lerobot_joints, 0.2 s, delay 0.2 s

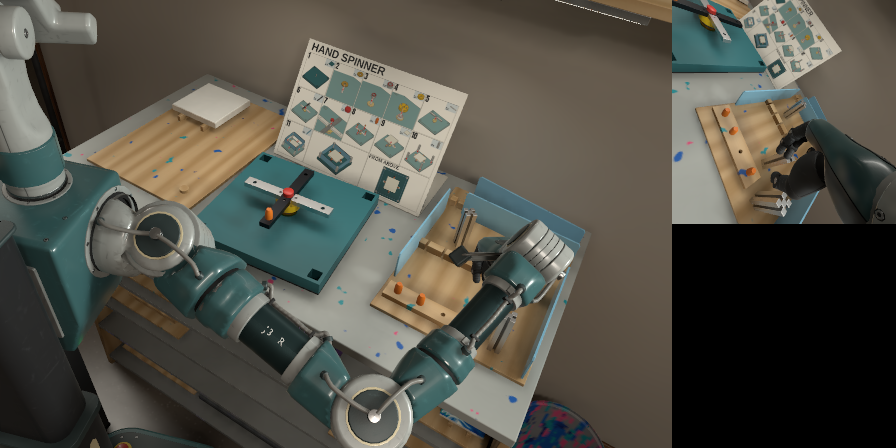R joints 122 120 -97 88 96 -81 -46, 272 -639 994, 2 -8 -100, 98 21 0, 26, tips 15 26 124, 24 67 125, 7 67 125, -10 40 66, -21 39 60. Torso joints 670. Base. Camera -406 -443 1708, 72 9 -68, 20 -98 9
{"j1.pos": 122.3, "j2.pos": 120.4, "j3.pos": -96.7, "j4.pos": 88.4, "j5.pos": 95.7, "j6.pos": -80.8, "j7.pos": -45.8, "grip.pos": 27, "thumb_x.pos": 14.9, "thumb_y.pos": 26.5, "thumb_z.pos": 124.5, "index_x.pos": 23.5, "index_y.pos": 67.1, "index_z.pos": 125.4, "middle_x.pos": 6.6, "middle_y.pos": 67.3, "middle_z.pos": 124.8, "ring_x.pos": -9.7, "ring_y.pos": 40.0, "ring_z.pos": 66.2, "little_x.pos": -21.3, "little_y.pos": 39.4, "little_z.pos": 59.7, "t1.pos": 670.0, "forward.pos": 0.0, "left.pos": 0.0, "turn_left.pos": 0.0}

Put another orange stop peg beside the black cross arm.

{"j1.pos": 123.3, "j2.pos": 113.2, "j3.pos": -100.6, "j4.pos": 74.4, "j5.pos": 107.6, "j6.pos": -92.9, "j7.pos": -78.7, "grip.pos": 26, "thumb_x.pos": 14.8, "thumb_y.pos": 26.3, "thumb_z.pos": 124.5, "index_x.pos": 23.5, "index_y.pos": 67.2, "index_z.pos": 125.4, "middle_x.pos": 6.6, "middle_y.pos": 67.5, "middle_z.pos": 124.9, "ring_x.pos": -9.7, "ring_y.pos": 40.1, "ring_z.pos": 65.6, "little_x.pos": -20.8, "little_y.pos": 38.7, "little_z.pos": 58.9, "t1.pos": 669.5, "forward.pos": 0.0, "left.pos": 0.0, "turn_left.pos": 0.0}
